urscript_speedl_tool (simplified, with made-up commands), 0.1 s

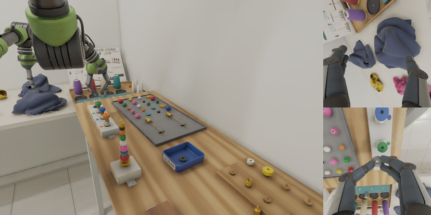R -283 300 857, -2 100 -1, -86 -2 -52, 10, tips 0 -14 144, 12 15 146, -12 13 146. L -647 271 1029, -5 83 56, -10 55 -83, 126, tips 0 75 145, 12 -74 147, -12 -74 147. Base. Camera 419, 0 40 92, 100 -1 0

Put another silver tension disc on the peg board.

right: speedl(in_tool([0.230, -0.092, 0.008, 0.00, -0.01, 0.17]), a=5)
right: rq_move(255)
right: set_thumb([0.000, 0.013, -0.012])
right: set_index([0.000, 0.001, -0.010])
right: set_middle([0.000, -0.011, -0.010])
left: speedl(in_tool([0.000, 0.000, 0.000, 0.00, 0.00, 0.00]), a=5)
left: rq_move(0)
left: set_thumb([0.000, 0.000, 0.000])
left: set_index([0.000, 0.000, 0.000])
left: set_middle([0.000, 0.000, 0.000])
set_base([0.000, 0.000, 0.00])
